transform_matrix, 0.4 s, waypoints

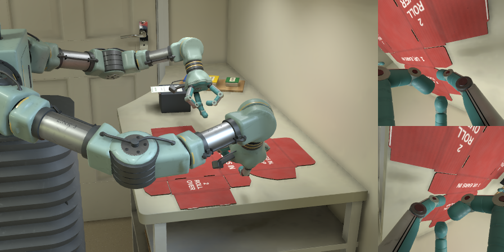R 629 -211 65, 9 61 -79, 11 78 61, 10, tips 0 0 147, 17 10 108, -16 9 108. L 632 205 65, 8 -61 -78, -11 78 -62, 10, tips 0 0 147, 17 -9 108, -17 -10 108. Base. Camera 257 -1328 641, 19 91 -37, 98 -21 0
right matrix: -0.990 0.114 0.087 0.629 0.144 0.780 0.609 -0.211 0.001 0.615 -0.789 0.065; gripper: 0.010; thumb: 0.000 0.000 0.147; index: 0.017 0.010 0.108; middle: -0.016 0.009 0.108
left matrix: -0.991 -0.106 0.084 0.632 -0.135 0.777 -0.614 0.205 0.000 -0.620 -0.785 0.065; gripper: 0.010; thumb: 0.000 0.000 0.147; index: 0.017 -0.009 0.108; middle: -0.017 -0.010 0.108
base: 0.000 0.000 0.000

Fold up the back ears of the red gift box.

right matrix: -0.989 0.115 0.088 0.631 0.145 0.780 0.608 -0.207 0.001 0.615 -0.789 0.011; middle: -0.017 0.010 0.109
left matrix: -0.991 -0.105 0.085 0.632 -0.135 0.777 -0.615 0.198 -0.001 -0.620 -0.784 0.012
